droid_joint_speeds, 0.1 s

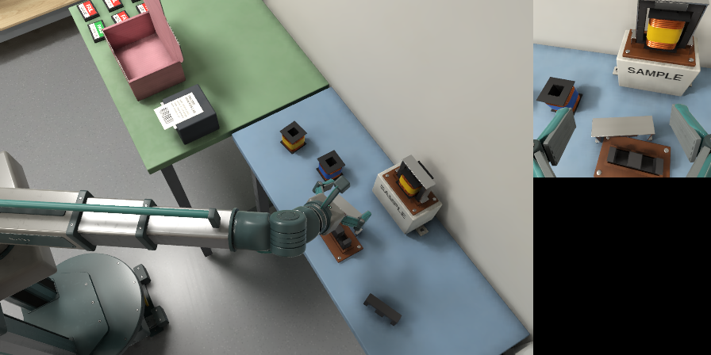R joints 35 94 111 142 46 -59 119, 816 -366 132, 81 19 -56, 23 -97 0, 96. Torso joints 572. Camera 477 -678 1060, 20 43 -88, 87 -49 -4

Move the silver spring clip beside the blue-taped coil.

[0.01, -0.05, 0.000, -0.001, 0.02, 0.01, -0.05, 0.00, 0.000]
